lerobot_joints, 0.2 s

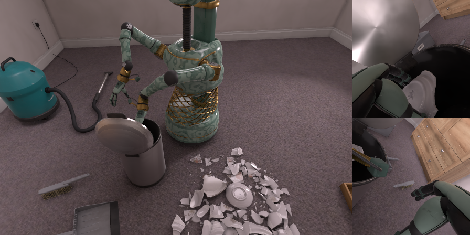R joints 144 34 22 124 63 35 -85, 419 -182 416, 0 0 -100, 100 0 0, 81, tips 13 -10 103, 18 89 104, 3 90 105. L joints 103 -15 45 78 72 77 -34, 468 17 339, 25 3 -97, -70 -69 -21, 65, tips 12 5 105, 17 -72 105, 3 -74 106. Torso joints 150. Camera 825 677 1089, -52 -53 -68, -69 72 -3
{"right_j1.pos": 143.7, "right_j2.pos": 33.9, "right_j3.pos": 22.0, "right_j4.pos": 123.6, "right_j5.pos": 62.7, "right_j6.pos": 34.9, "right_j7.pos": -84.7, "right_grip.pos": 100, "right_thumb_x.pos": 12.6, "right_thumb_y.pos": -10.3, "right_thumb_z.pos": 103.3, "right_index_x.pos": 17.8, "right_index_y.pos": 89.0, "right_index_z.pos": 104.3, "right_middle_x.pos": 3.4, "right_middle_y.pos": 89.6, "right_middle_z.pos": 105.3, "left_j1.pos": 103.1, "left_j2.pos": -14.9, "left_j3.pos": 45.3, "left_j4.pos": 77.7, "left_j5.pos": 72.4, "left_j6.pos": 76.9, "left_j7.pos": -34.0, "left_grip.pos": 81, "left_thumb_x.pos": 11.9, "left_thumb_y.pos": 5.1, "left_thumb_z.pos": 104.6, "left_index_x.pos": 17.3, "left_index_y.pos": -71.9, "left_index_z.pos": 105.2, "left_middle_x.pos": 3.4, "left_middle_y.pos": -74.0, "left_middle_z.pos": 105.6, "t1.pos": 149.7}

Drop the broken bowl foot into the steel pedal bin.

{"right_j1.pos": 143.8, "right_j2.pos": 33.9, "right_j3.pos": 22.0, "right_j4.pos": 123.6, "right_j5.pos": 62.7, "right_j6.pos": 34.8, "right_j7.pos": -84.7, "right_grip.pos": 100, "right_thumb_x.pos": 12.6, "right_thumb_y.pos": -10.3, "right_thumb_z.pos": 103.3, "right_index_x.pos": 17.8, "right_index_y.pos": 89.0, "right_index_z.pos": 104.3, "right_middle_x.pos": 3.4, "right_middle_y.pos": 89.6, "right_middle_z.pos": 105.3, "left_j1.pos": 102.8, "left_j2.pos": -14.9, "left_j3.pos": 45.0, "left_j4.pos": 77.8, "left_j5.pos": 71.9, "left_j6.pos": 76.6, "left_j7.pos": -33.4, "left_grip.pos": 63, "left_thumb_x.pos": 11.7, "left_thumb_y.pos": -11.8, "left_thumb_z.pos": 106.6, "left_index_x.pos": 17.7, "left_index_y.pos": -62.5, "left_index_z.pos": 105.2, "left_middle_x.pos": 3.6, "left_middle_y.pos": -67.1, "left_middle_z.pos": 105.0, "t1.pos": 149.7}
